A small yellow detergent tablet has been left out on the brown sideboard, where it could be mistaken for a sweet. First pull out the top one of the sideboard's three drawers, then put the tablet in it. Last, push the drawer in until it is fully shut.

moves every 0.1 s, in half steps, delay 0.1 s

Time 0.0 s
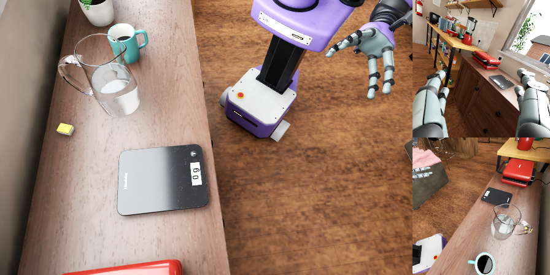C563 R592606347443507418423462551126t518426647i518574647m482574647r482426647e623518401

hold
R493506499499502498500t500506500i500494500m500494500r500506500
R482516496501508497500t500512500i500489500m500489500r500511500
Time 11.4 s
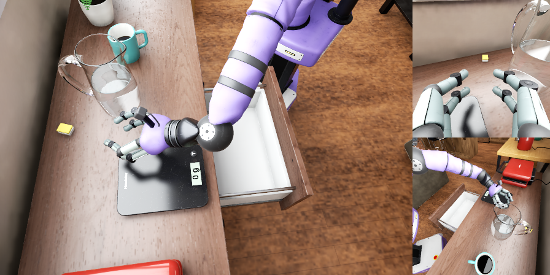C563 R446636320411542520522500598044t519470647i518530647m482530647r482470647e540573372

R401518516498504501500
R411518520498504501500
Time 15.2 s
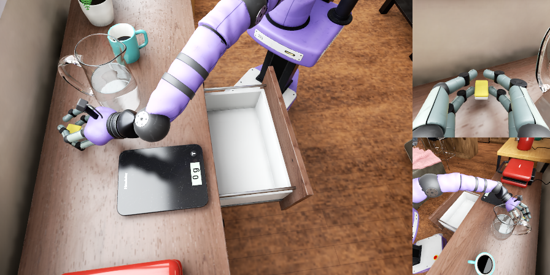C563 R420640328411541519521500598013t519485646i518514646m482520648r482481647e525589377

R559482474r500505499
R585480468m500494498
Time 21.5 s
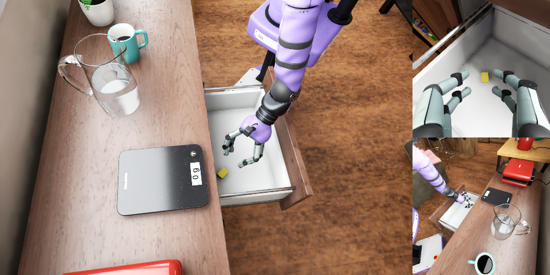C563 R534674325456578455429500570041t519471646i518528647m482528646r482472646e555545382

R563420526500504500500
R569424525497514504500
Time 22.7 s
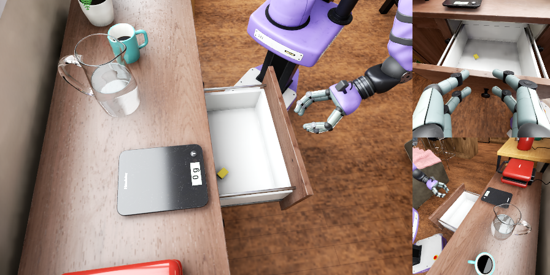C563 R581656344425564482476500597041t519471646i518528647m482528646r482472646e597543381

R520586514499516510500
R500566509500508504500
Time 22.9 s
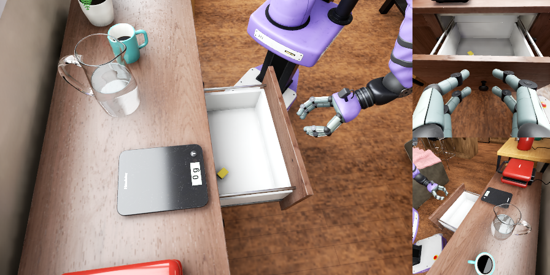C563 R586668347420559489487500599041t519471646i518528647m482528646r482472646e605559371

R489540501498502501500
R490518499
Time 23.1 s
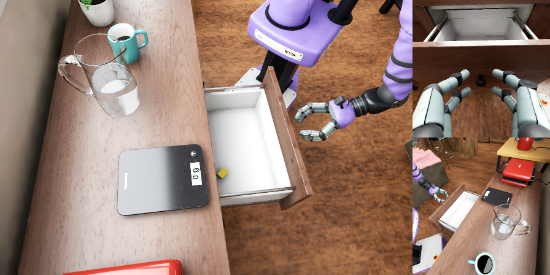C563 R586673348419557491489500599041t519471646i518528647m482528646r482472646e605562370

R496506500
hold
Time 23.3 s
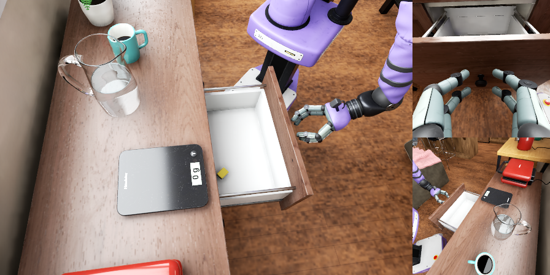C563 R585676348419557491489500599041t519471646i518528647m482528646r482472646e606564369

hold
hold
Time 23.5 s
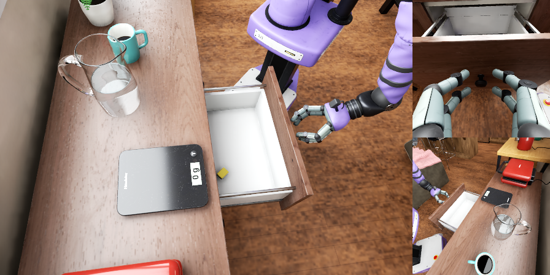C563 R585676348419557491489500599041t519471646i518528647m482528646r482472646e605564369

hold
R503498501
R505498502
R504500500
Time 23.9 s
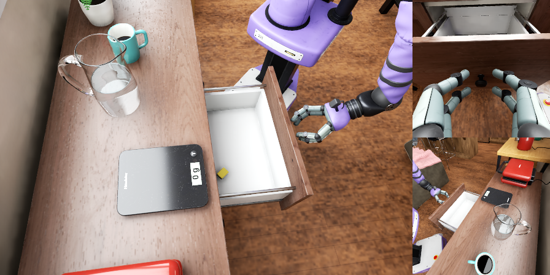C563 R585676348419557491489500599041t519471646i518528647m482528646r482472646e606564369

R503500501
hold
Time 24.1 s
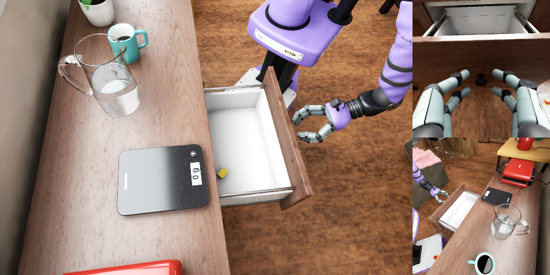C563 R585676348419557491489500599041t519471646i518528647m482528646r482472646e606564369

hold
R486500499
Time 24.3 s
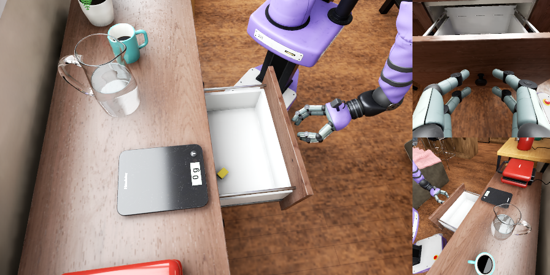C563 R585676348419558491489500599041t519471646i518528647m482528646r482472646e606564369

R471500498
R461498497
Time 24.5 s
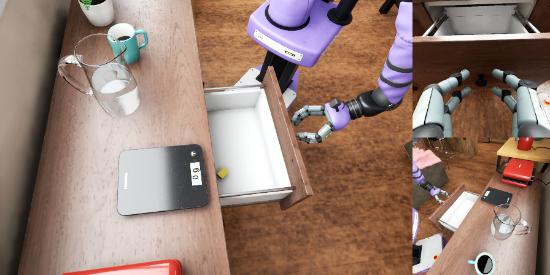C563 R584676348419557491489500599041t519471646i518528647m482528646r482472646e605563369

R452500492
R438500491
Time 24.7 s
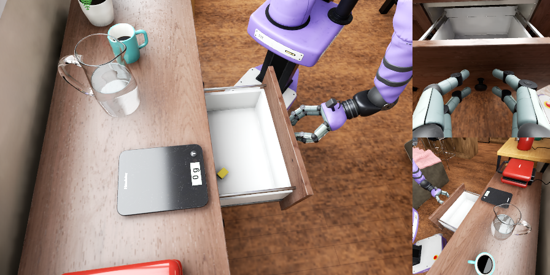C563 R581676347419557490489500599041t519471646i518528647m482528646r482472646e603563369

R419498491
R396498490
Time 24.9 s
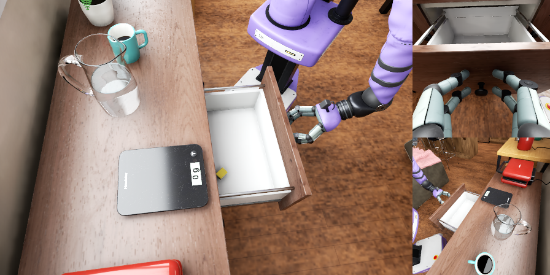C563 R574676346419558491489501599040t519472646i518528646m482528646r482472646e598562368

R388498489501500502500
R387498488t500500501
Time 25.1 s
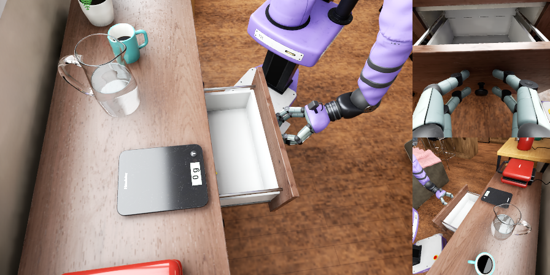C563 R566676346419558491489501599040t519472646i518528646m482528646r482472646e595561368

R387498488
R390498488i500500501
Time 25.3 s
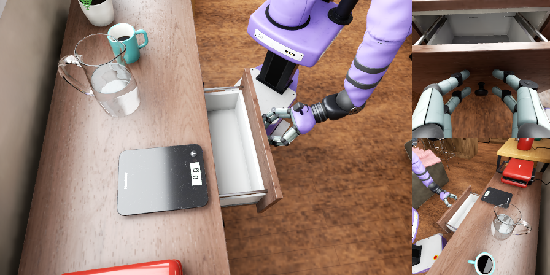C563 R552676344419557491489500599040t519472646i518529646m482528646r482472646e587560368

R391498490
R388498489i500500501
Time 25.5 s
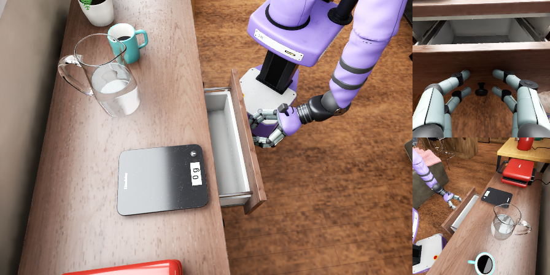C563 R541676343419557491489500599040t518472647i518529646m482528646r482472646e581560368

R390498488
R400498490t500499500
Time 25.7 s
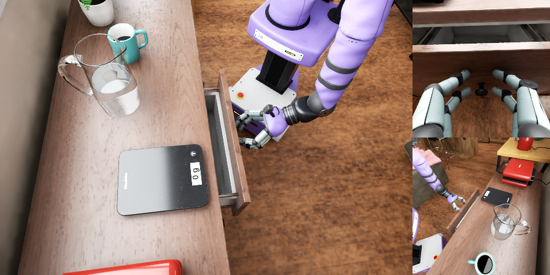C563 R530676342419557491489500599040t518472647i518529646m482528646r482472646e575560368

R414498491
R433498494i500500501
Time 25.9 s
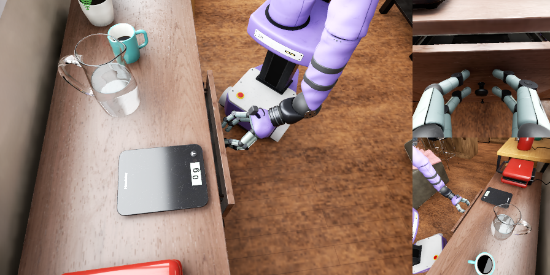C563 R521676341419557491489500599040t518472647i518529646m482528646r482472646e571560368

R447498495t500498501
R456498495
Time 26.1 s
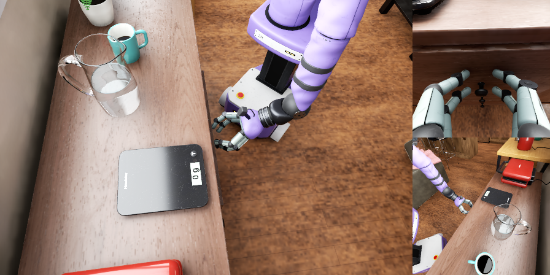C563 R515676340419557491490500599040t518472647i518528646m482528646r482472646e568560368

R463498496
R473498497i500501501
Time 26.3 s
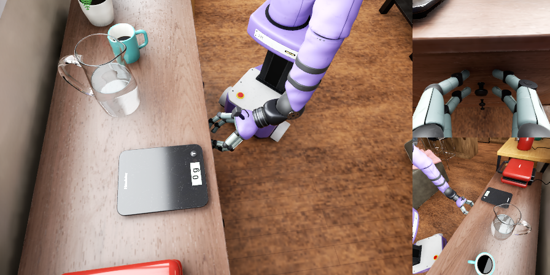C563 R512676340419557491489500599040t518472647i518528646m482528646r482472646e567560369

hold
Rt500498500
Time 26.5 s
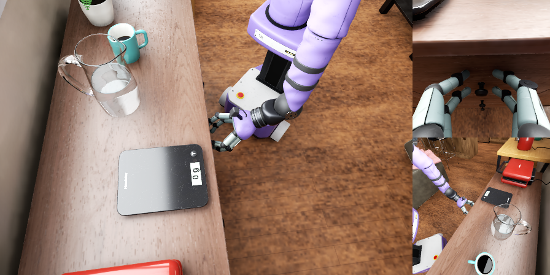C563 R512676340419558491489500599040t518472647i518529646m482528646r482472646e567560369

hold
R483498498
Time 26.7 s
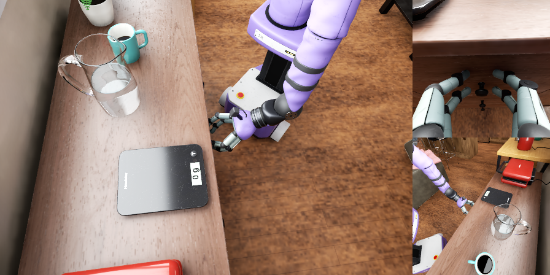C563 R512676339419557491489500599042t518472647i518530646m482528646r482472646e567560368

R497498502
R511494508t500497500i500500502m500504501r500496501
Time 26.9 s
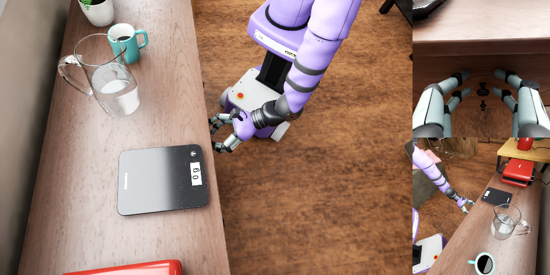C563 R512676339418557492490500600045t518469647i518530646m482528646r482472646e567560369

R540482510t501492499i500510501m500510500r500490500e516480507
R576470505t501486499i500518500m500514500r500485500
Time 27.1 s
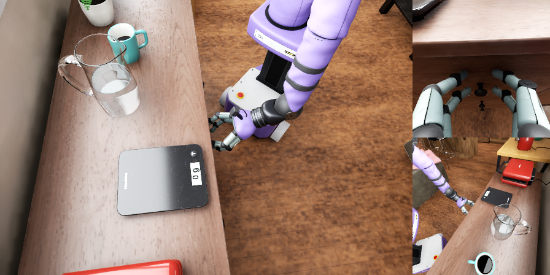C563 R513675341418557492491500600046t518468647i518530648m482530647r482470647e568558369

R588460501t500484500i500518499m500517500r500483500
R578458504t500484500i500518499m500518500r500482500
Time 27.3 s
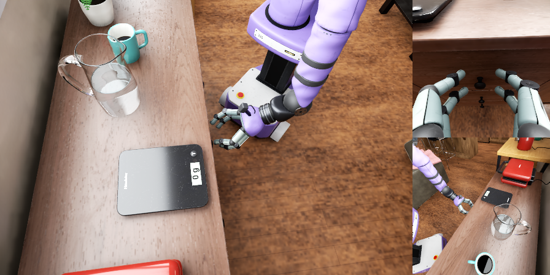C563 R522671341418557491489500599066t519458646i518540648m482539646r482461647e573554371

R561466507t500484500i500517499m500519500r500482500
R537478504t500482500i500518499m500519500r500481500
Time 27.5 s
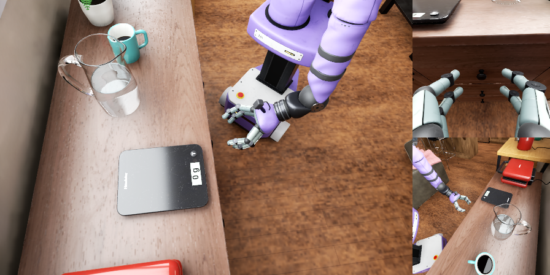C563 R531666342419557490488500599086t518448647i518551647m482550647r482450647e578551373

R513490502t500485501i500518500m500519500r500481500
R501496502t500485500i500515500m500515500r500485500
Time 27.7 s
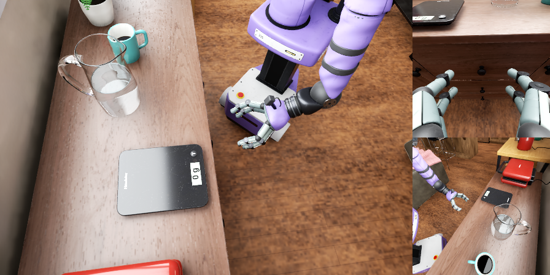C563 R534665342419557490489500599103t519440647i518559647m482559647r482441647e578550374

Rt500492500
R497500499
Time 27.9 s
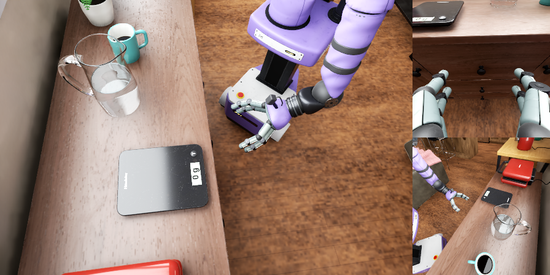C563 R534665342418557491489500599126t519427647i518573647m482573647r482427647e579550374

hold
hold
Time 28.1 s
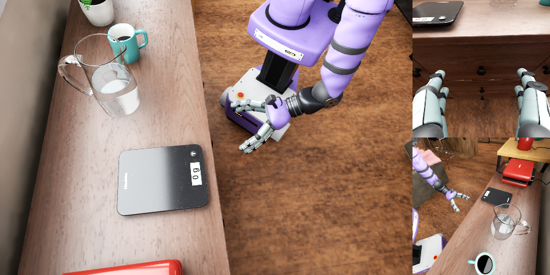C563 R534665342418557491489500599126t519426647i518574647m482574647r482426647e578550374

hold
hold
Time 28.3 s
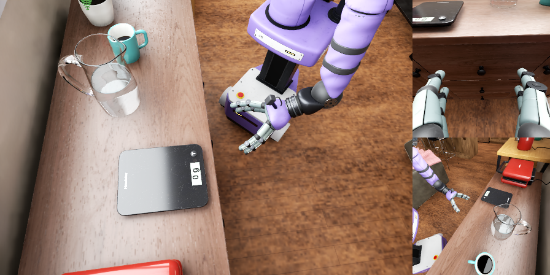C563 R534665342418557491489500599126t519426647i518574647m482574647r482426647e578550374

hold
R502498503
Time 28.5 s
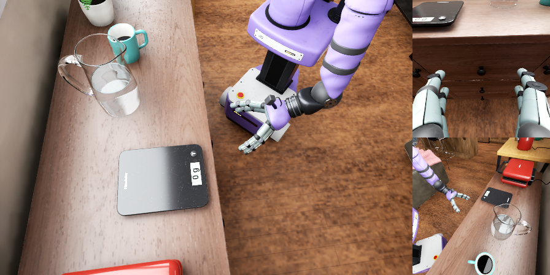C563 R533665342418557491489500599126t519426647i518574647m482574647r482426647e578550374

hold
R500500500
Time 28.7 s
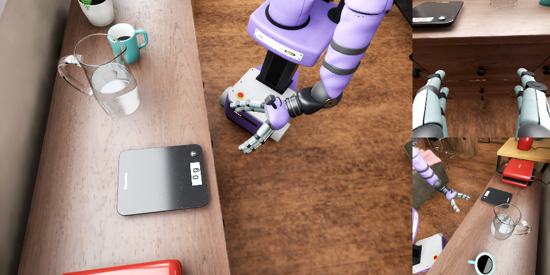C563 R534665342418557491489500599126t519426647i518574647m482574647r482426647e578550374

R502500499
R500500500
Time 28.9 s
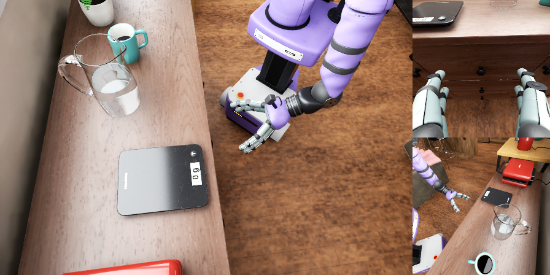C563 R534665342418557491489500599126t519426647i518574647m482574647r482426647e578550374

hold
hold
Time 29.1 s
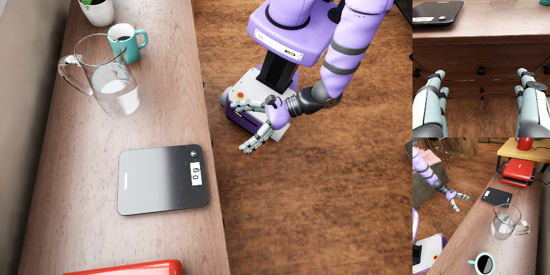C563 R534665342418557491489500599126t519426647i518574647m482574647r482426647e578550374

hold
hold
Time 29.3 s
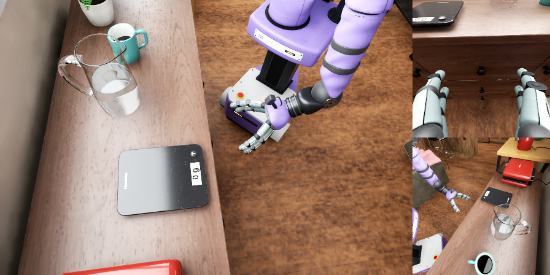C563 R534665342418557491489500599126t519426647i518574647m482574647r482426647e578550374

done
